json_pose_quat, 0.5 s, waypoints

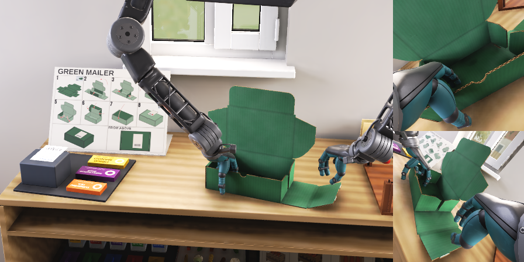R -60 -288 93, 18 21 -96, 70 66 27, 23, tips 16 30 123, 23 69 125, 6 67 124, -10 40 65. L -68 14 20, -4 -11 -99, -100 8 3, 73, tips 14 -2 124, 24 -91 126, 6 -91 125, -10 -40 66. Base. Camera -1631 -410 867, 88 30 -38, 32 -95 1
{"right": {"position": [-0.060, -0.288, 0.093], "rotation": [0.041, 0.391, 0.910, 0.133], "gripper": 0.023, "thumb": [0.016, 0.030, 0.123], "index": [0.023, 0.069, 0.125], "middle": [0.006, 0.067, 0.124], "ring": [-0.010, 0.040, 0.065]}, "left": {"position": [-0.068, 0.014, 0.020], "rotation": [0.054, 0.679, -0.732, 0.027], "gripper": 0.073, "thumb": [0.014, -0.002, 0.124], "index": [0.024, -0.091, 0.126], "middle": [0.006, -0.091, 0.125], "ring": [-0.010, -0.040, 0.066]}, "base": [0.000, 0.000, 0.000]}

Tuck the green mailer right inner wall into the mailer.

{"right": {"position": [-0.042, -0.313, 0.066], "rotation": [0.107, 0.269, 0.945, 0.154], "gripper": 0.031, "thumb": [0.015, 0.024, 0.125], "index": [0.023, 0.071, 0.125], "middle": [0.006, 0.070, 0.126], "ring": [-0.010, 0.040, 0.066]}, "left": {"position": [-0.067, 0.015, 0.007], "rotation": [0.072, 0.676, -0.733, 0.014], "gripper": 0.080, "middle": [0.008, -0.104, 0.127]}}
